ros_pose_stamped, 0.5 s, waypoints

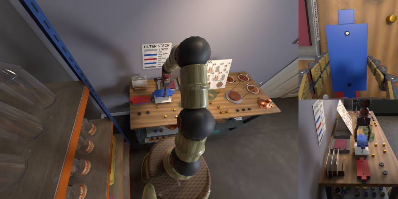R 582 -166 126, -1 0 -100, -98 22 1, 81. Base. Camera 46 165 925, 52 -19 -83, -34 -94 0
pose: {position: {x: 0.5821, y: -0.1664, z: 0.1262}, orientation: {x: 0.626, y: -0.780, z: -0.002, w: 0.001}}
gripper: {position: 0.0813}
base: {forward: 0.0000, left: 0.0000, turn_left: 0.000}

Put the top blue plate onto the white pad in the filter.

pose: {position: {x: 0.5825, y: -0.1665, z: 0.0948}, orientation: {x: 0.626, y: -0.780, z: -0.002, w: 0.002}}
gripper: {position: 0.0736}
